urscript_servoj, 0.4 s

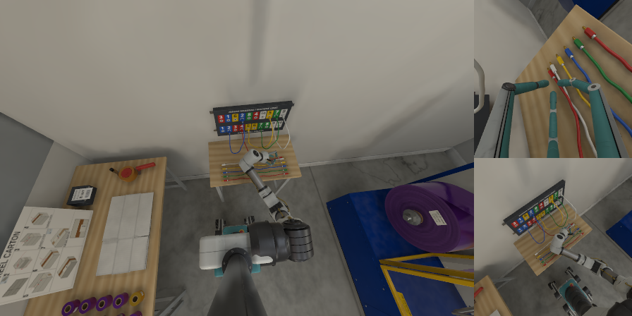R joints 17 11 -29 92 -30 -103 -93, 565 -337 49, 27 -68 -68, -25 63 -73, 21, tips 0 -17 200, 15 9 200, -14 9 200. Torso joints 432. Base. Camera 44 -11 1136, 44 -4 -89, -9 -100 0
servoj([0.2954, 0.1950, -0.5086, 1.6045, -0.5303, -1.7964, -1.6209])
rq_move(224)
set_thumb([0.000, -0.017, 0.200])
set_index([0.015, 0.009, 0.200])
set_middle([-0.014, 0.009, 0.200])
set_torso([0.432])
set_base([0.000, 0.000, 0.0000])

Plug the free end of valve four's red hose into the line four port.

servoj([0.3014, 0.2555, -0.4623, 1.5537, -0.4747, -1.7091, -1.6266])
set_middle([-0.015, 0.008, 0.200])
set_base([0.000, 0.000, -0.0001])
